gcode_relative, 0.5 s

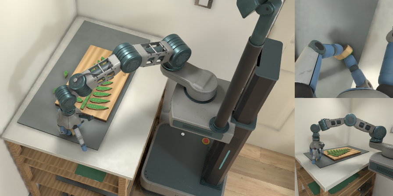R 563 355 29, 0 0 -100, 62 79 0, 11, tips 0 -16 158, 118 0 144, 0 14 158, -118 0 144. Base. Camera 91 1109 1491, 11 -58 -81, -95 -29 8

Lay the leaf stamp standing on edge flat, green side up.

G91 G1 X0.0 Y0.0 Z0.0 A0.0 B0.0 C0.0 S29.0
M100 (thumb) 0.0 -11.6 1.0
M100 (index) 2.9 0.0 -2.5
M100 (middle) 0.0 14.7 1.1
M100 (ring) -2.9 0.0 -2.5
